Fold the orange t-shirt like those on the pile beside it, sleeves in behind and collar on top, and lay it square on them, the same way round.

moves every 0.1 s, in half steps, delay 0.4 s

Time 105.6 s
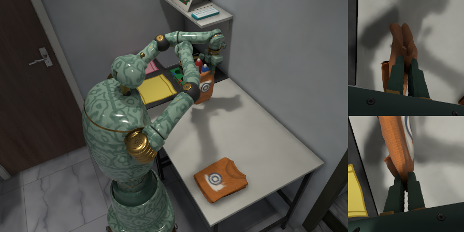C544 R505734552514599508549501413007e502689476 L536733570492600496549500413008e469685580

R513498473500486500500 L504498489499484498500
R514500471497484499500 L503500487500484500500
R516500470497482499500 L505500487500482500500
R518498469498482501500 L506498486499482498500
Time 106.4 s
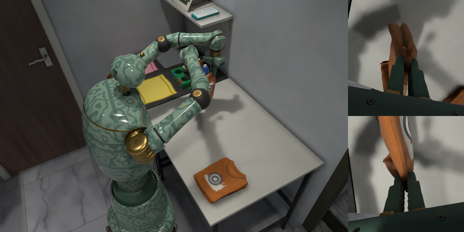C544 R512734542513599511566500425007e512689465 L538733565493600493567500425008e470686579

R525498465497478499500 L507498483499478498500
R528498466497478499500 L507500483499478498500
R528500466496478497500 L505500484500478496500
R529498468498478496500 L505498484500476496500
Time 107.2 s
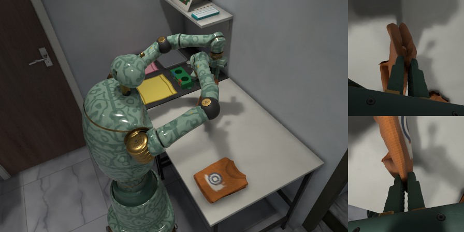C544 R523734528512599513586496449007e520689449 L540733558498599490586496449007e471688578

R536498473497478495500 L511500486500476496500
R537498475497476495500 L511498486499476494500
R538498477497476495500 L512498488499476494500
R539498476497478495500 L512498488499478494500
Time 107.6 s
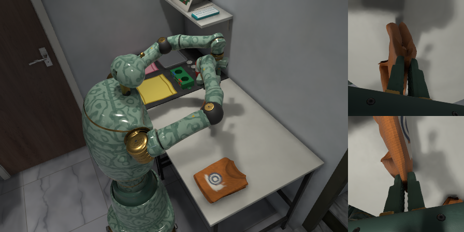C544 R530734522512598514594494465006e522689442 L542733554502599488593494465007e471688578

R540498478499478494500 L511500486500478496500
R539498480499478494500 L512500488502478495500
R539498483499478494500 L514498488501478493500
R539498483499480494500 L513498489501478493500
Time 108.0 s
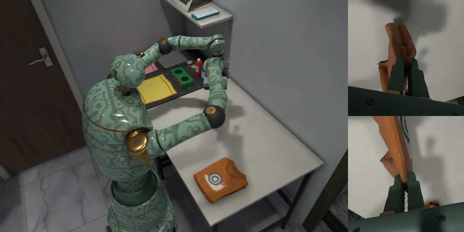C544 R538734517513598515598490482006e524688437 L545733551508599488598490482007e472689578

R539498483499480494500 L512498488501478493500
R538498486499480494500 L512498488501480493500
R537498488501482493500 L513498489502480495500
R535498489501482493500 L511500490502482495500
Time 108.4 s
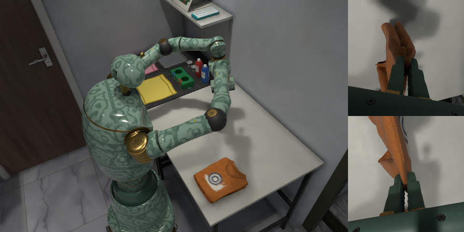C544 R547734513514598517599486498006e525689433 L548733548514599490599486498007e473690577

R534498488501484493500 L511500490501482493500
R533498490501484493500 L511498490501482493500
R531498491499484494500 L509498491502484495500
R528498493499486494500 L510498493503486496500
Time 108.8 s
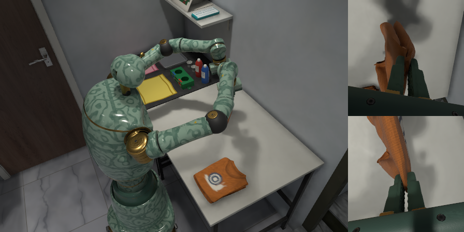C544 R555734511516597519598482512006e525689431 L551733545519598493598482512007e474691576

R526498494502488495500 L510498493502486495500
R525498492502488495500 L508498494502486495500
R521498494500490496500 L506498495503488496500
R513498496500494496500
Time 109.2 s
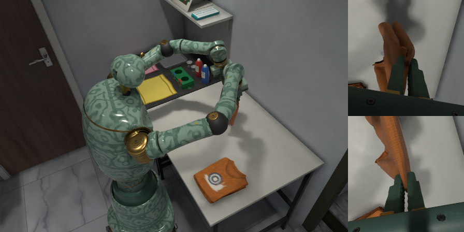C544 R562734509517596522594478524006e525690430 L553733542524597496595478524007e475691575

L498498501502498499500
hold
hold
L499498503
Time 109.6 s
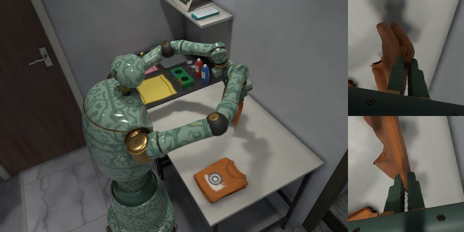C544 R566734508518595524592475532006e526691429 L555733541527596499591475532007e476691573

hold
hold
hold
hold
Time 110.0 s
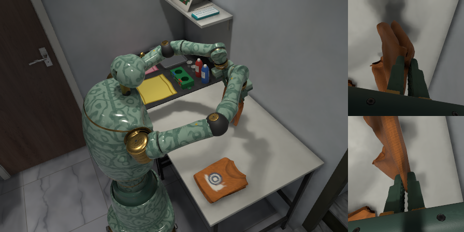C544 R567734508518595524591474532006e526691429 L555733541527596499591474532007e476691572

hold
hold
hold
hold
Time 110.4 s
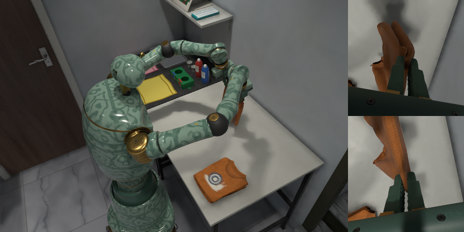C544 R567734508518595524591474532006e526691429 L555733541527596499591474532007e476691572

hold
hold
hold
hold
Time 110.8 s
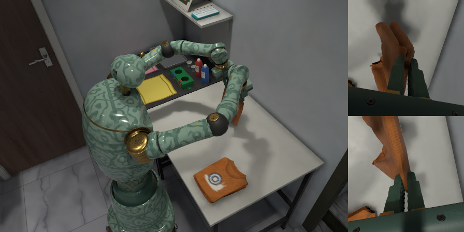C544 R567734508518595524591474532006e526691429 L555733541527596499591474532007e476691572

R500498500 L498498501
R499498503 L499498498
hold
hold
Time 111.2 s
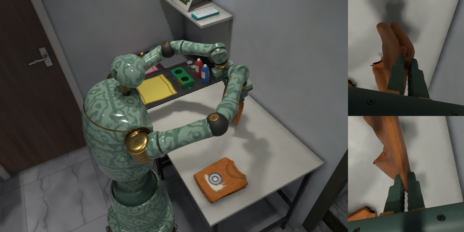C544 R567734508518595524591474532006e526691429 L555733541527596499591474532007e476691572

hold
hold
R499498498500500500500
B500498501
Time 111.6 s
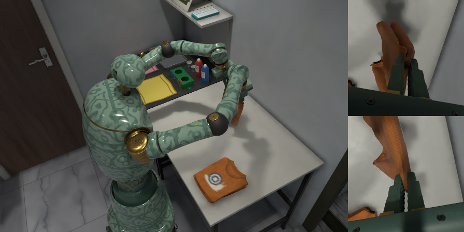C544 R567734509518595524591474532006e526691430 L555733540527596499591474532007e476691572

B498494501
B496487502
B495480504
B494473505
B492467505
B490462507
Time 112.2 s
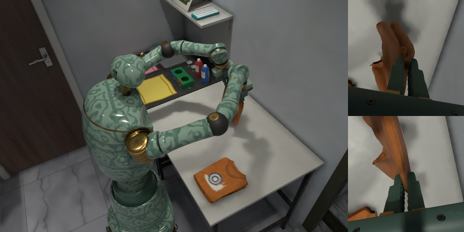C544 R567734508518595524591475532006e526691429 L555733540527596499591475532007e476691571

B489457508
B488452508
B487448509
B487446509
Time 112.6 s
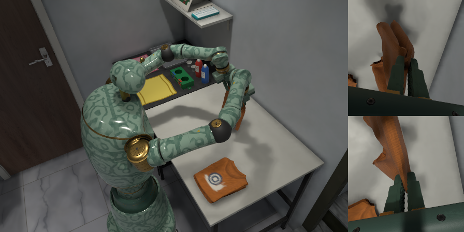C544 R567734499518595524591475533006e528691419 L556733530527596500591475533007e476691560

B487444509
B486443510
B486443510
B486444510
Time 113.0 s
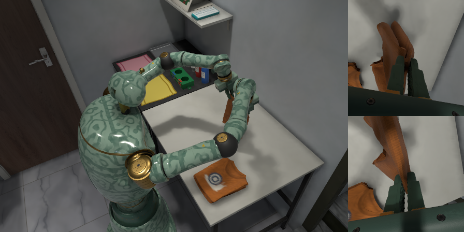C544 R569734481517595525590475535006e531691401 L556733513527596500590474535007e476691541

B486445510
B487449509
B488453508
B489456507
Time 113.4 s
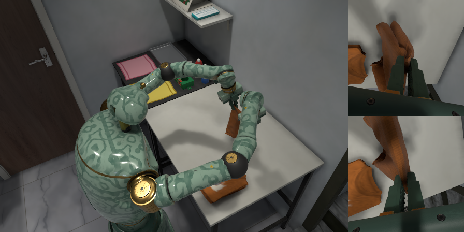C544 R571734461517595525589474538006e536691380 L558733492527596501589474538007e476691518

B490461506
B492467506
B494474505
B495480503
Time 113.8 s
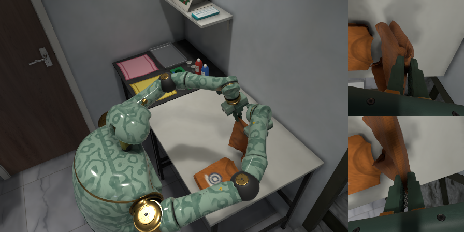C544 R574734442516595526588474540006e540691360 L559733473527596502588474540007e477691497

B496486502
hold
hold
hold
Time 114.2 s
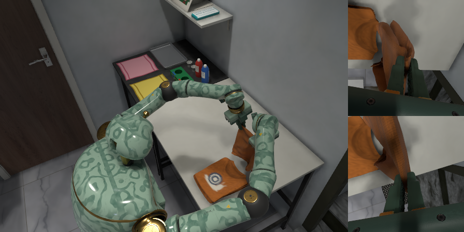C544 R576734430515595526587474542006e544691348 L561733461527596503587474542007e478691483

hold
hold
L497498499
hold
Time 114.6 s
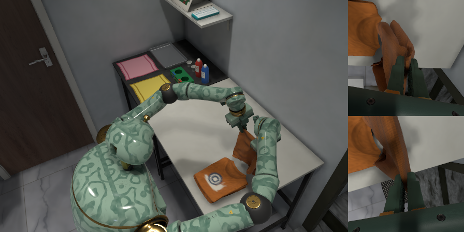C544 R576734427515595526587474542006e545691344 L561733458527596503587474542007e479691480

hold
hold
hold
hold
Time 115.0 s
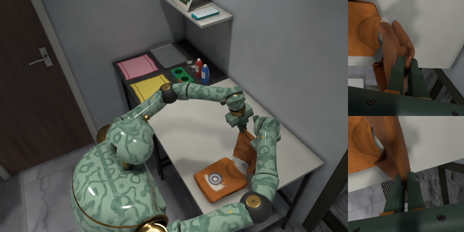C544 R576734427515595526587474542006e545691344 L561733458527596503587474542007e479691480

hold
hold
hold
hold
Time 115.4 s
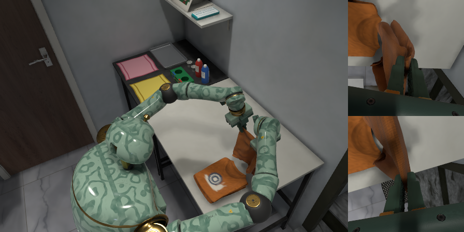C544 R576734428515595526587474542006e545691344 L561733458527596503587474542007e479691480

hold
hold
hold
hold
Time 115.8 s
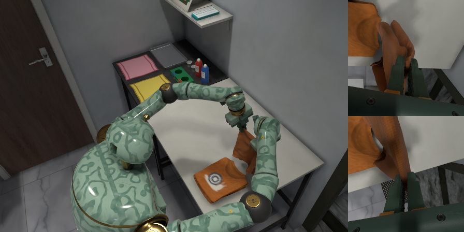C544 R576734428515595526587474542006e545691344 L561733458527596503587474542007e479691480

hold
R500506500 L500506500
R502514499 L502514499
R504520498 L503520501
R504522498 L502522499
R499524498501500497500 L497524499501500497500
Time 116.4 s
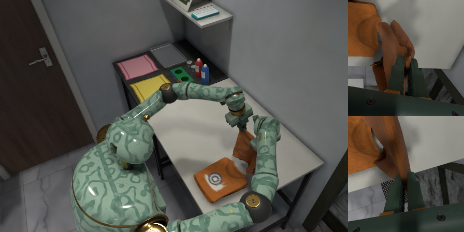C544 R576734428515595526587474542006e545691344 L561733458527596503587474542007e479691480

R495526498 L493526499
R487526497 L486526498
R483526497 L483526497
R479526495502498499500 L479526497502498499500
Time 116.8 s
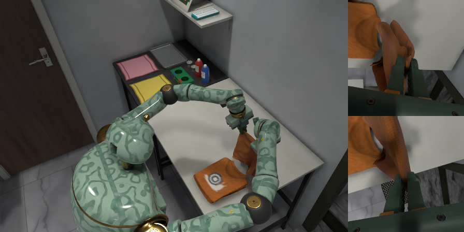C544 R577738428515595526587475542006e545693344 L562737458527596503587475542007e479693480

R477524494 L476524496
R474522493 L472524494
R471522492499500498500 L470522495499500498500
R470522493 L468520494
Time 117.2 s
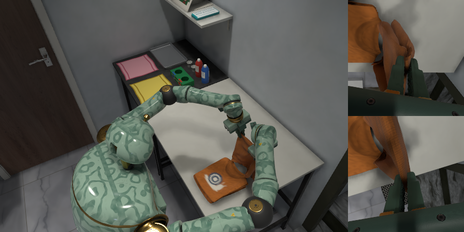C544 R575744427516595527587474542006e546696342 L560743457528596503587473542007e478697484

R469520491 L468520494502500499500
R471520490501498497500 L470520493
R471520492 L469520491
R471520492 L470520493500498500500
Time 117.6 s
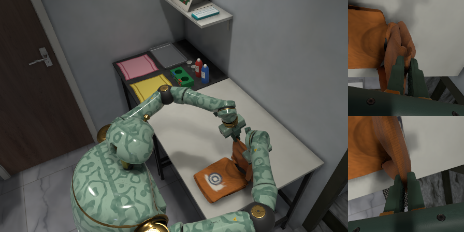C544 R570749426517595527586472542006e548699339 L554748456529596504586472542007e474699488

R470520493 L470520493
R471518492 L471518492500500500500
R474518488 L473516491502500499500
R477518489501498497500 L475516490
